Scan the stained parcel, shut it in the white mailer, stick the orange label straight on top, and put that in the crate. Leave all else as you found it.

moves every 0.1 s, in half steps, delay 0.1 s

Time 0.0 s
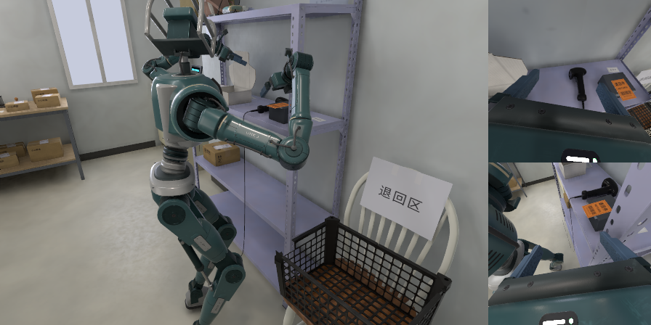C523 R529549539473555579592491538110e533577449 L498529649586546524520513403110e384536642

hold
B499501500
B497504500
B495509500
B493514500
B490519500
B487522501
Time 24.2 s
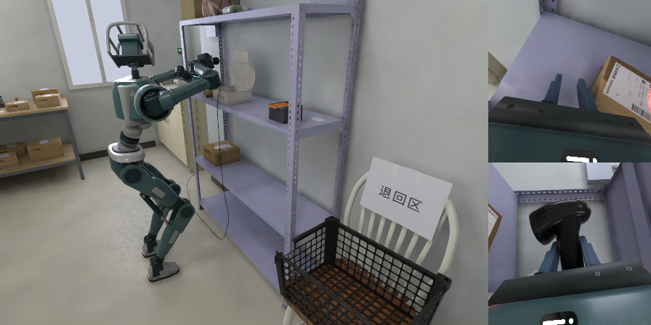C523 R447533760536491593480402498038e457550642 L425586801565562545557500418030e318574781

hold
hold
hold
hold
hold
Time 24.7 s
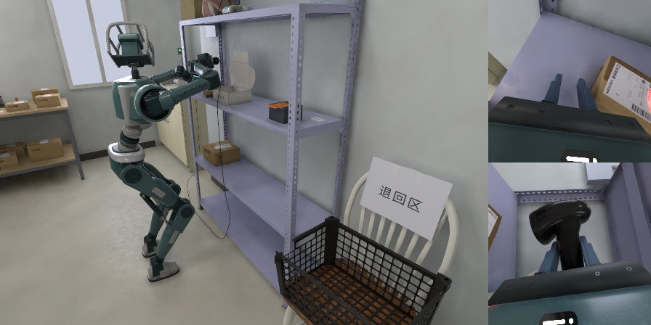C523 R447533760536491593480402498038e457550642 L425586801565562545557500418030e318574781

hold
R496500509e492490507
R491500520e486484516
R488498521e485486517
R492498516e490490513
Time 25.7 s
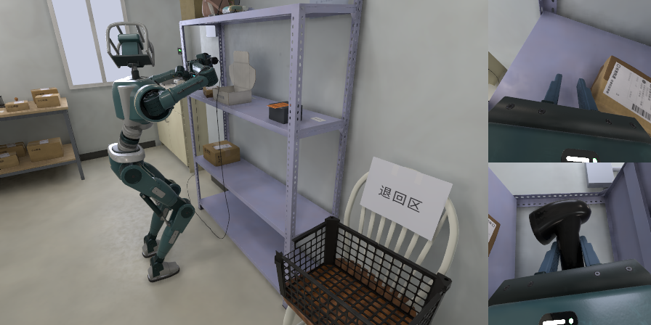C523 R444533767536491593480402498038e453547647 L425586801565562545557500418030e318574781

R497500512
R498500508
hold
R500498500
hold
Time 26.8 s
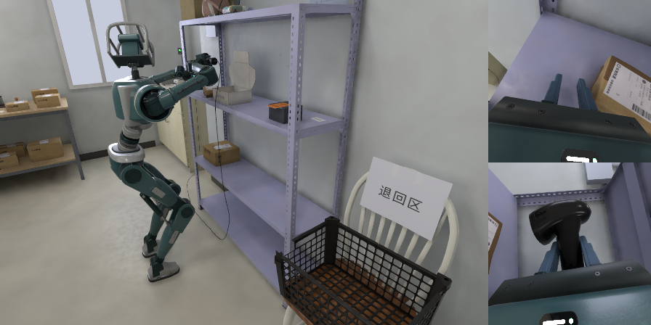C523 R444533762539491592484401497038e453546645 L425586801565562544557500418030e318574781

R512500395509512518500
R517500393509514519500e529502430
R523502394508514521500e525504428
R530504395509516522500e523512427
R539508394510518525500e520516425
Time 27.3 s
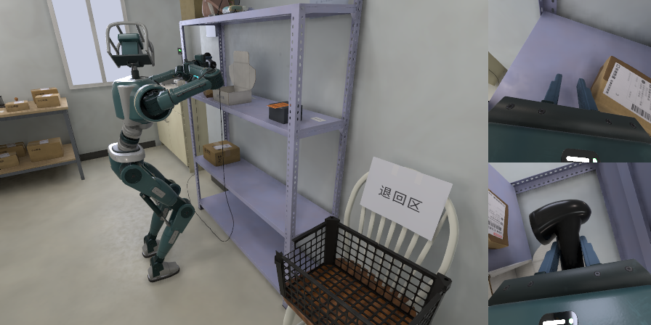C523 R449534733551492586501401490038e462547626 L425586801565562544557500418030e318574781

R544510397512518526500e516520424
R549512401511518527500e512522424
R554514404511520527500e509522420
R560516409513520528500
R563518413513520528500
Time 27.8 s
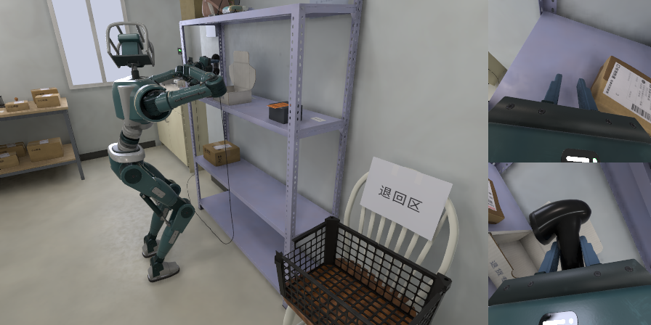C523 R462537706566497575522405477038e466553605 L425586801565562544557500418030e318574781

R566520416512520530500
R565520418512520530500
R565520418513520528500e483520428
R565520418511520527500e479516428
R563520421511520527500e478518434
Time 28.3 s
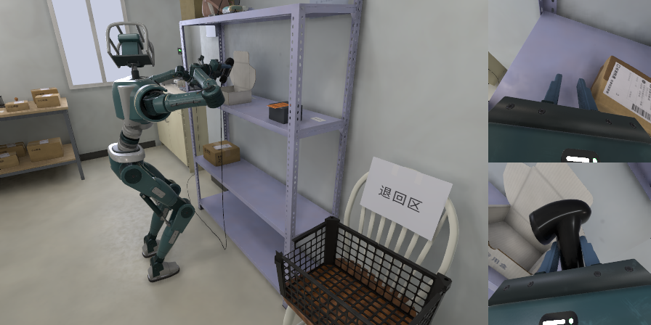C523 R481543681578510561542419459038e463561581 L425586801565562544557500418030e318574781

R563522426513520528500e477518441
R563524432513520528500e477514450
R562524439511520527500
R561526445511520527500
R561528451513520528500
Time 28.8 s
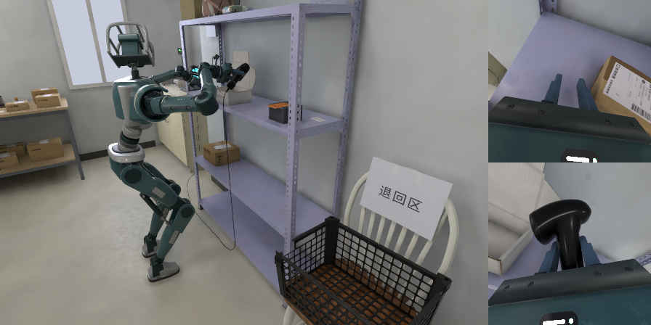C523 R497549664584523550552436443038e458565569 L425586801565562544557500418030e318574781

R562532456513520528500
R562532463511520527500
R560532466513520528500
R558532470513518528500
R559534473511518527500
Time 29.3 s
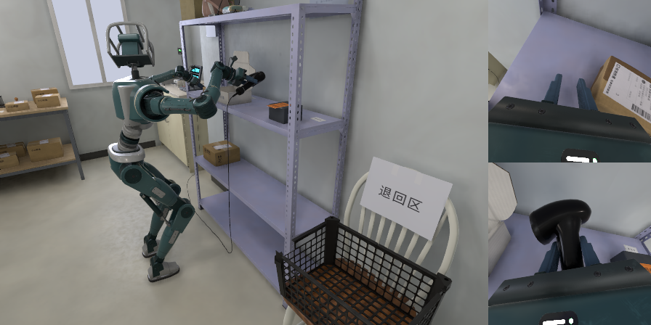C523 R513558654583541538554459426038e456568566 L425586801565562545557500418030e318574781

R559536477511520527500
R559536482513520528500
R559536482513520528500e512500521
R558534481511520527500e510496520
R556536480511520527500
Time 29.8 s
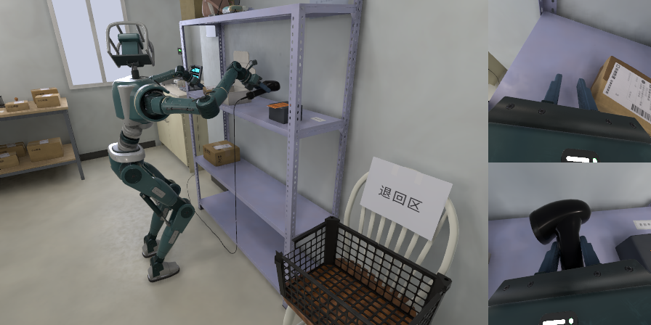C523 R532569647574560529547485413038e460568572 L425586801565562545557500418030e318574781

R557540482512518526500
R552548487511516523500
R538556494507512514500
R522558499504506506500
R510548502
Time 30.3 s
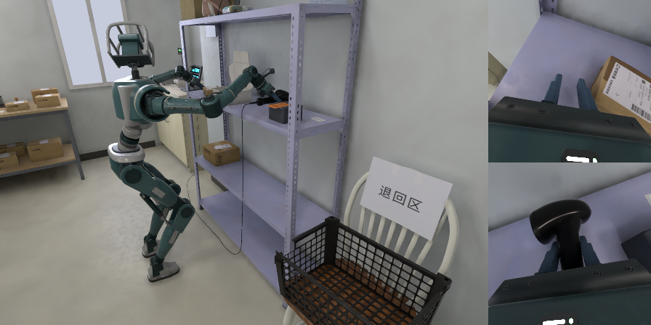C523 R543583645566571526537500407038e462571577 L425586801565562545557500418030e318574781

R504532502
R499520502
R498516499
R498510499
R500504500
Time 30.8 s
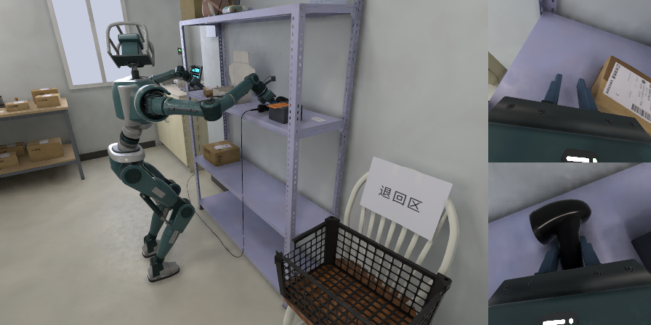C523 R544589645566571526537500407038e462573576 L425586801565562545557500418030e318574781

R500502500
hold
hold
R500500500
hold
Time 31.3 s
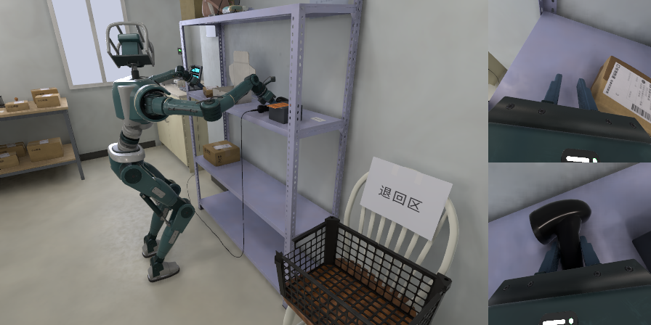C523 R544589645566570526537500407038e462574576 L425586801565562545557500418030e318574781

R500500500499500502516
hold
hold
hold
hold
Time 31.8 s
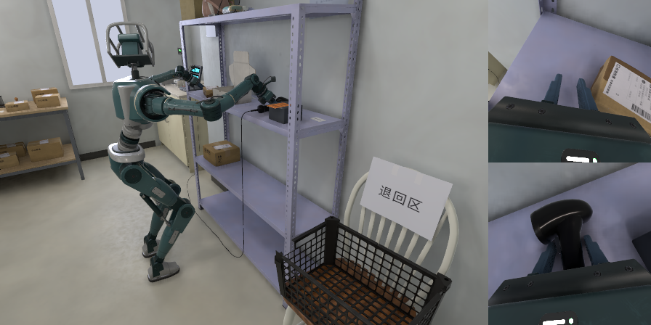C523 R544589645566571526537500407054e462574576 L425586801565562545557500418030e318574781

hold
R496490498
R486470496 L503500499499502502500
R470448493 L503498499499504502500
R450432494 L504498502499504502500
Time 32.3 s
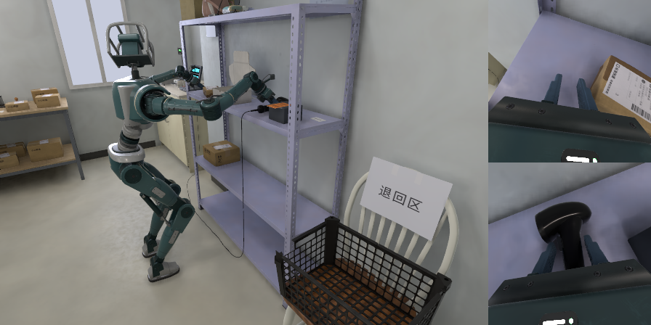C523 R542585645566571526537500407054e462573576 L425586800565563544556500417030e318574781

R429432500498502504500 L504498502499504502500
R410448513497504505500 L504498500498504504500
R399464521497504505500 L506498501498506504500
R396472524497504505500 L506498501498506504500
R395474526497504507500e502474510 L508498502500506504500
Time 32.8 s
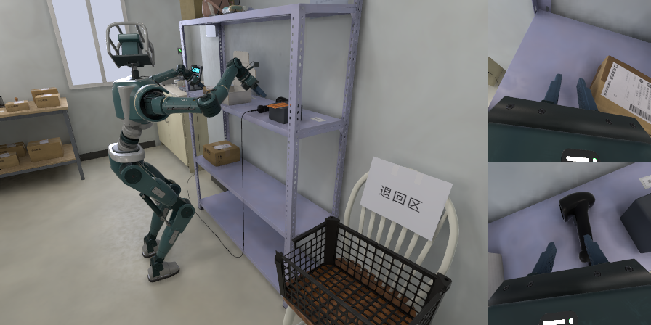C523 R519571647564573524535500406054e460568573 L426585801565565540552500415030e319574781

R397474531498504508500e507474519 L508498502498508504500
R399476541499504506500e512474535 L507498503498508504500
R401480551497504505500 L506498501498506504500
R407482558497504505500e514454560 L506498501497506505500
R413486567499504506500e506434558 L508498502497508505500
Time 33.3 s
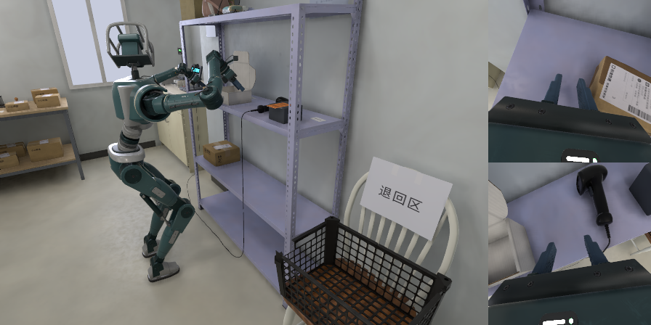C523 R492564657562576520531500405054e463561580 L428585801565568534546501411030e322574782

R420490575e499426564 L508498502498508504500
R428494583498502504500e491420571 L506498501498506504500
R436496589e485422579 L506498501498506504500
R442498594499502502500e480430585 L506498501498508504500
R446500596e475440590 L508498502498508504500
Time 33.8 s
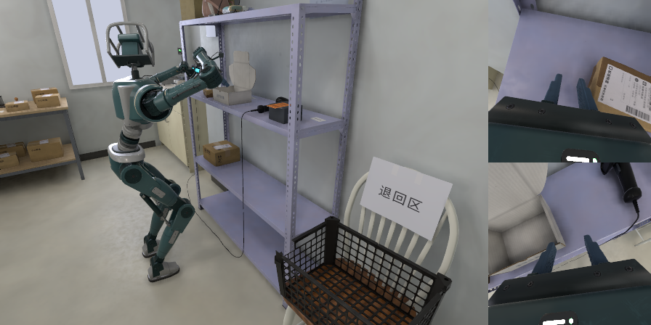C523 R472562679560578518529500404054e461541598 L430584801564571529540501408030e325573782

R448500597501500503500e475458596 L508498502498506504500
R448500597501500503500 L506498501500506504500
R449502595 L506498501497508505500
R450504598499500502500 L508498502497508505500
R453506600 L506498501498506504500
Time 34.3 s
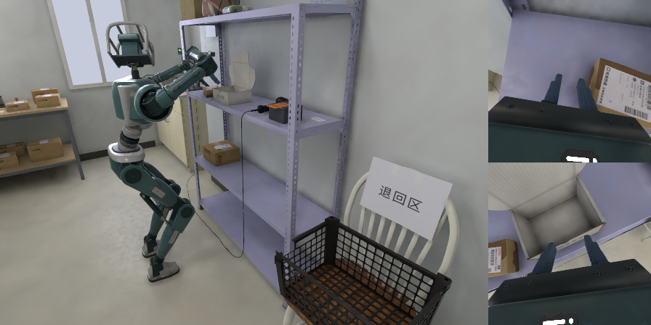C523 R458562706558579517528500404054e454531625 L432583802563574523533500406030e328573782

R461512601 L504498500499504502500
R471520604502500501500 L504498502499504502500
R485526603 L505498503498504504500
R495532599501500498500 L504500500499504502500
R502532585 L503500499499504502500
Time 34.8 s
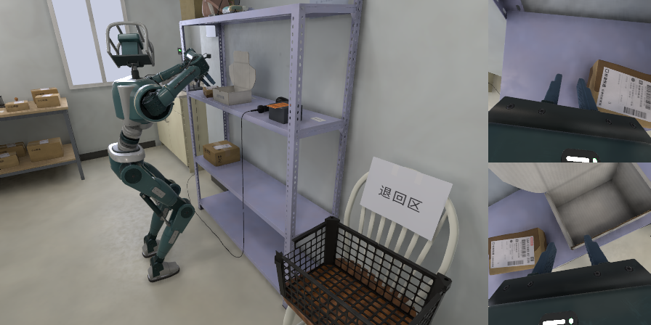C523 R449567734557581515527499404054e441533652 L434583802562576519529500404030e331572782

R503524559 L502500501
R506514534
R507508519
hold
R501502503
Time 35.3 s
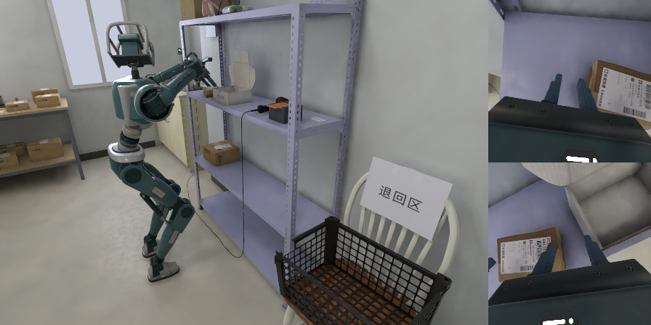C523 R450573745558580515527499404054e432539664 L434583802562576518528500404030e332572782

R502500501
hold
hold
R500500500500500500476
hold
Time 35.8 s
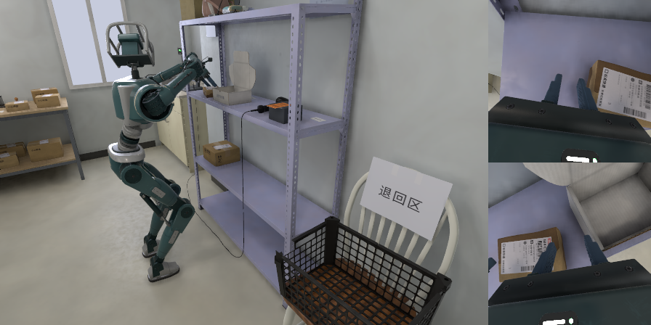C523 R450573746558580516527499404050e432540664 L434583802562576518528500404030e332572782

hold
hold
hold
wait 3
R500506500 L502500496500502500500
R498518499502502501500 L504500491499506502500
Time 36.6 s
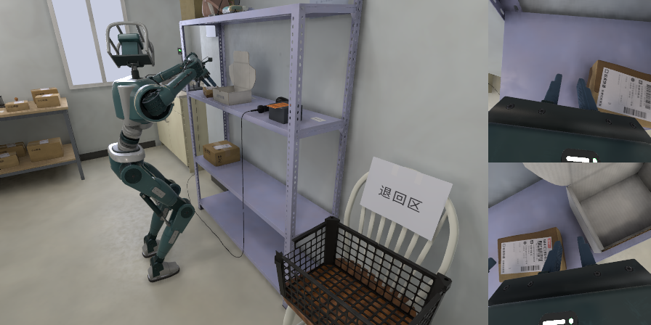C523 R450573746558580516527499404030e432540664 L434583802562576518528500404030e332572782

R499528497503504499500 L505500489
R501534498 L503502493
R499534502 L501502494
R499532502 L501504494
R498524504 L502502492
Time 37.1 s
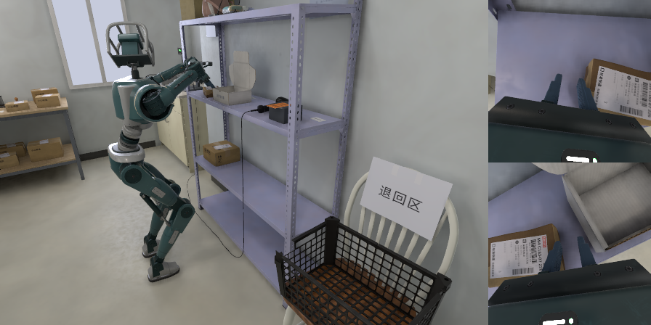C523 R450580746558580515525500403030e434542664 L435583800562577516525500403030e333572782

R498514508 L503502488
R496504514 L505500485
R496502514 L503500484
R494500513 L504500482500502500500
L506500483
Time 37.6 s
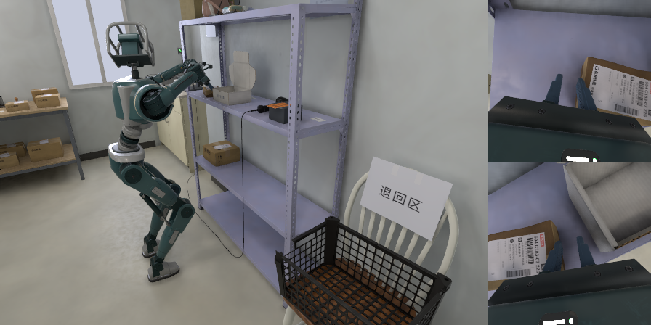C523 R450583747559580515524500403027e433544666 L435584798562577517526500404027e333572782

R497492512502494501500 L504490482498502499500
R502472514502488501500 L500470482498496499500
R507450514504482502500 L496450480498490499500
R507438514504478502500 L493438477498486499500
R508434515504478502500 L493434477499484497500
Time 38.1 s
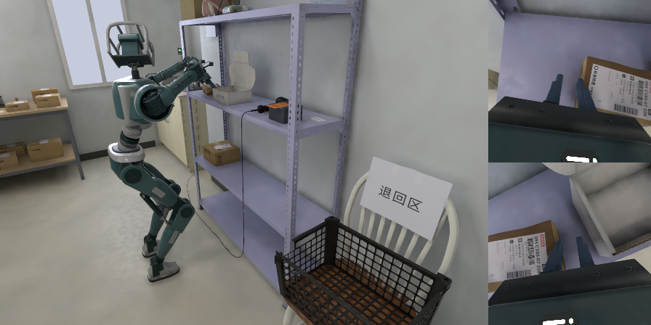C523 R452578748558580517530499405027e433542665 L434578797560577522532501405026e334570782

R509434518504476502500 L493432477497484496500
R512438508504478502500 L499436469497486496500
R518448491502480501500 L512446455499488497500
R530462470502484501500 L530460437499492497500
R540480448 L549478419e557474487
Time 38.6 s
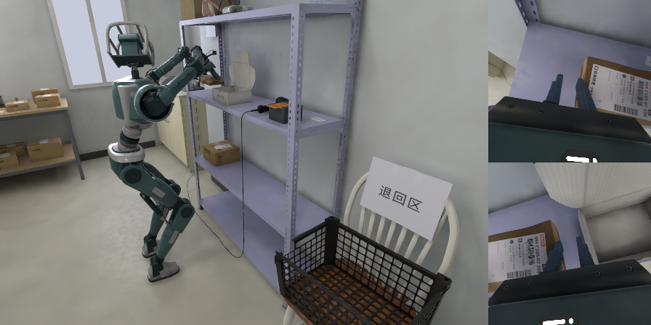C523 R457562747554580527546499411027e435536660 L431562793555577532549501413026e340563781

R545492433503494504500 L559490406e560478484
R546498426 L562496401e567484480
R545500424 L564498397e571486476
R545502424 L562500396e571486471
R544500421 L560500396497506496500e568484468
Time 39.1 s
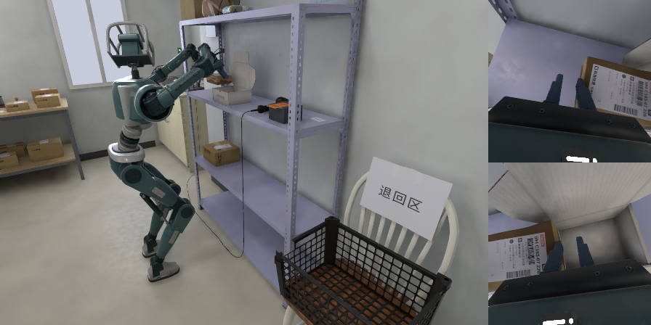C523 R472559728554579529549499413027e450535640 L445560773554577534551502414026e356558777

R540500419 L558500395
R539500421 L556500396
R538502425 L553500397
R532502437 L547500409
R520500457 L535500430
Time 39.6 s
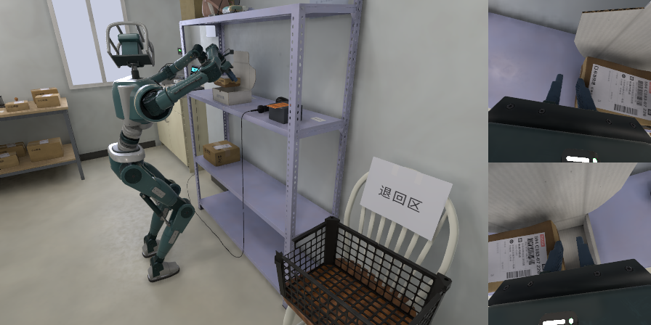C523 R486560704554579529549499413026e460538617 L458560749554577534551502414026e373553767

R508498479 L523498451
R498498495501498503500 L515498467
R495500502 L511498476
hold
R489498510 L506496483
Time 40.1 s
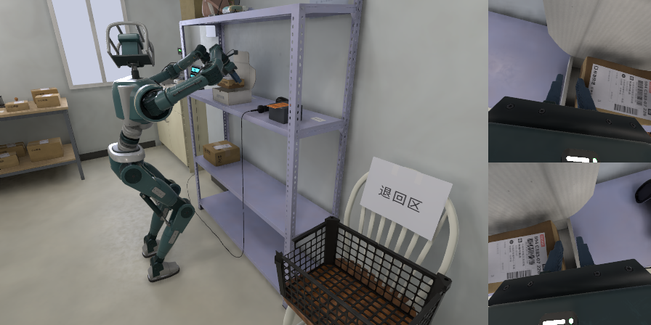C523 R491560696554579528548499412027e461540609 L463561741554577534551502414026e380552762

hold
hold
R492518512 L508518484
R495538511 L509538485
R493552510 L511552485
R490556511e507518494 L508554484
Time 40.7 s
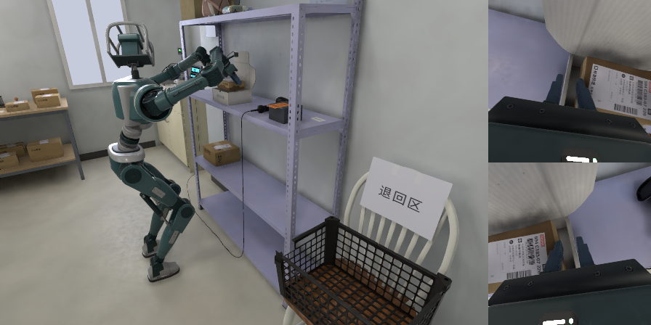C523 R491564695554580528548499412026e462541608 L464565740554577534551502414026e380554763

R488556512 L503554484497506496500
R488552512 L503552484
R489540510503496504500 L505540485
R490528511 L506528483
R489520510 L506520483
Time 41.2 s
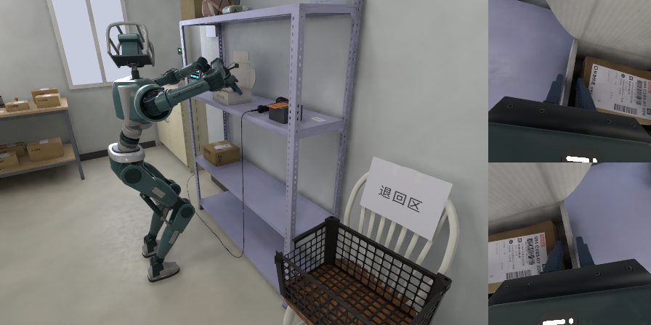C523 R491579695554580528548499412026e464547606 L464579740554577533551502414026e378562765

R489518510 L504518486
R493510506 L501510494
R497502501 L496502500
R500498496 L496494505
R502488492 L494484508
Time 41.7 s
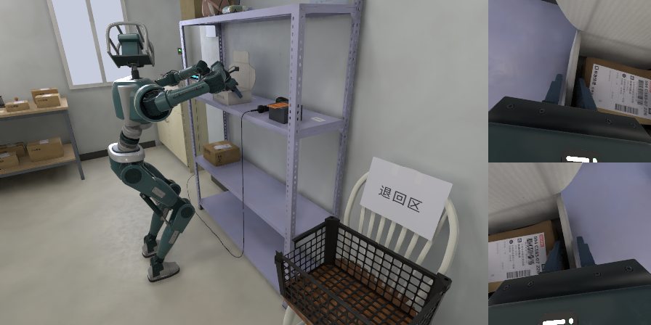C523 R491582695553580529549500413029e465549605 L463583741555577533550501413029e377564767

R503464493 L496462509
R504444497 L497446505
R500448500 L500448500
R500460500 L500460500
R500474500 L502474501
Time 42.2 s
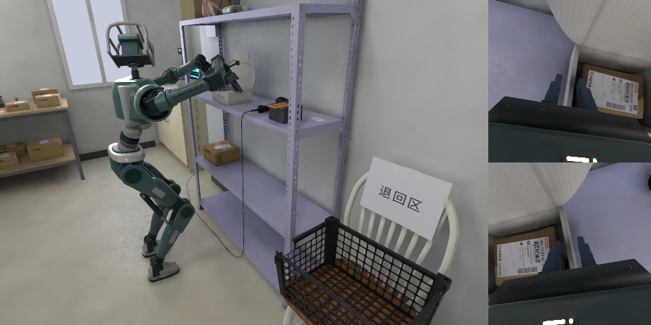C523 R492573694552580530549500413030e464545604 L463573742556577531549500413030e377560767

R502486501 L500486500
R502494501 L500496500
R500498500 L500498500
hold
hold
R503494495501490498540 L497496505501510498540
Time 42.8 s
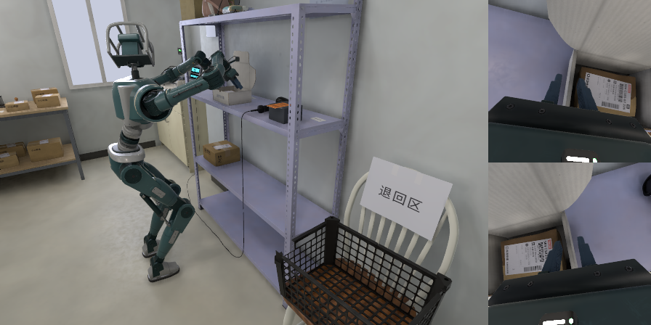C523 R492569694552580530549500413030e463544605 L463569742556577531549500413030e377558766

R505490489502478496500 L494490513503520499500
R508486484502470496500 L491484515504528497500
R510484483504468497500 L489482515502532496500
R511482481504466495500e498514453 L489482519502534496500
R511484481503464495500e496512456 L489484519504534497500
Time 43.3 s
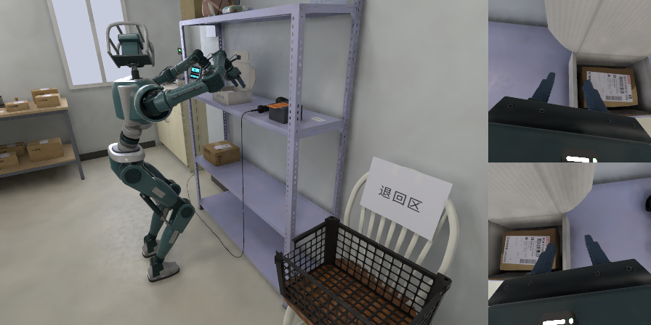C523 R493566691547578541566500425061e463547597 L461566745563575521531501405059e371559770

R509482480503464495500 L487482518504534497500
R509482482504464497500 L487482518502534496500
R509482482504464497500 L487482518502534496500
R511484481504466495500 L487484518504534497500
R513486482503466495500 L491484520504534497500
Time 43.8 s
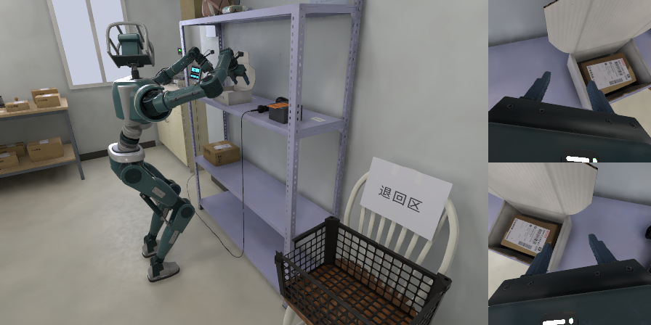C523 R496561685533575558587499451070e463551587 L457561750569573501499503400070e362562775

R513484486503464495500 L495486520502534496500
R516486490502464496500 L500488520502534496500
R521488492502466496500 L503488521504534497500
R524490496503466495500 L509490522504534497500
R527492499504464495500 L513492524504534497500
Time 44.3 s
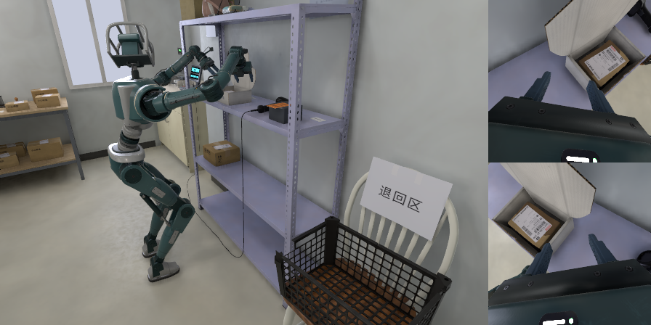C523 R500557682516572567598495482070e463554586 L456557755568571480467506406070e360564776

R531492504503464495500 L519494526504534497500
R534492507503466495500 L522492528504534497500
R536492508503466495500 L523494526504534497500
R534494507503466495500 L524496524504534497500
R527496513502470496500 L525498518504528497500
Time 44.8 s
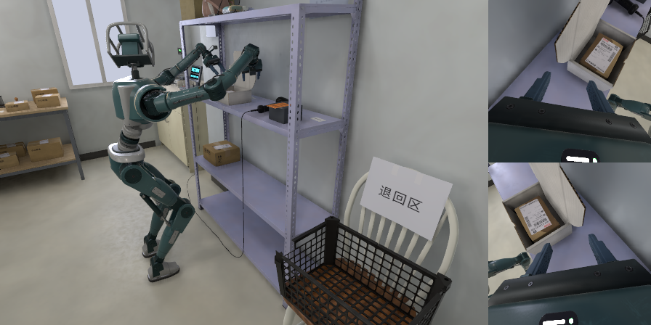C523 R509555683496570572599491515070e466554597 L461555762560570461438509422070e369561772

R517496519502476496500 L526498506501522498500
R502496534502482496500 L528498487501518498500
R489496543502488496500 L531498468503512499500
R483498541 L528498464503506499500
R486500531 L520500472
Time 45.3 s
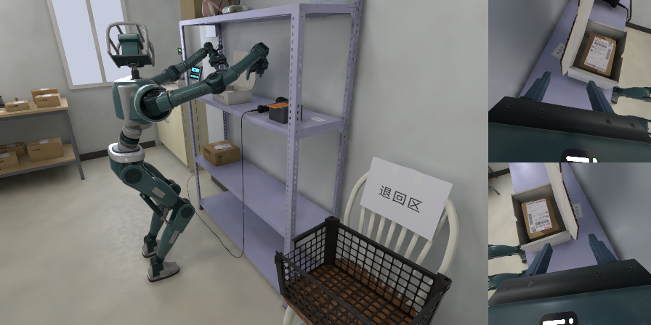C523 R511554690482568571593488536070e465550615 L468554761552569450424512436070e381554762

R491502520 L513500482
R495500511 L507502490
R498500504
hold
hold
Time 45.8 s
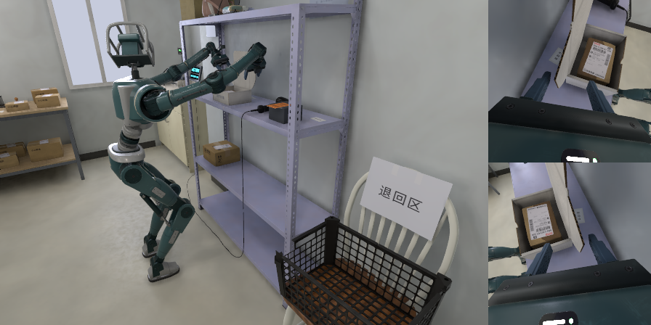C523 R509554695482568571593487536070e465550617 L472554756552569450423512437070e383554760

R497496501499500502460 L501496498500500500460
R497494501497498501460 L504494497498500499460
R497492501498498499460 L504494497498500499460
R497494501500500500460 L502496496500500500460
R497496501500500500460 L501496498500500500460
R500498500500500500460 L500498500500500500460
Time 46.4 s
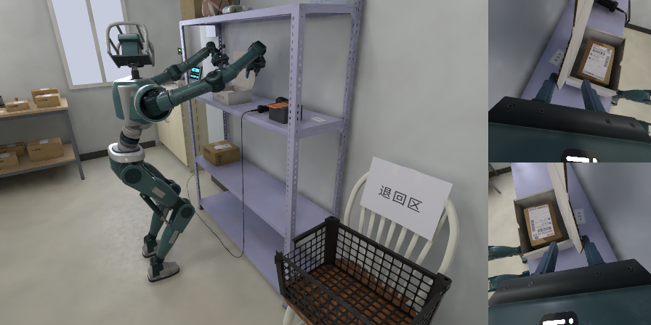C523 R508552695481569570592488536042e464549618 L472553756552569449423512437043e383554759

R499500502500500500467 L500500500500500500466
hold
L500500500
L500500500500498500500
R496502498502510501500 L496500498498488499500
